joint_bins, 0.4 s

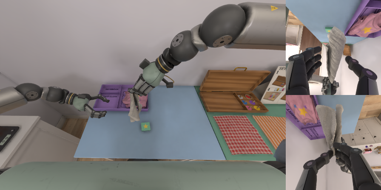R joints 121 42 -98 129 -44 18 19, 411 31 1145, 6 62 -78, -99 11 1, 1, tips 0 -9 144, 23 8 147, 0 10 145, -23 21 147. L joints 101 84 -119 118 -34 43 -45, 408 215 989, -2 -88 -47, 100 -2 0, 64, tips 0 42 145, 23 -40 147, 0 -40 146, -23 -40 147. Torso joints 732. Base. Head 0 52. Camera 129 1 1452, 62 0 -79, 0 -100 0

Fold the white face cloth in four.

128 128 128 128 128 128 128 0 128 128 128 128 128 128 128 128 128 128 128 128 128 128 128 128 128 128 128 130 128 128 128 128 128 128 128 128 128 128 128 128 128 128 128 128 128 128
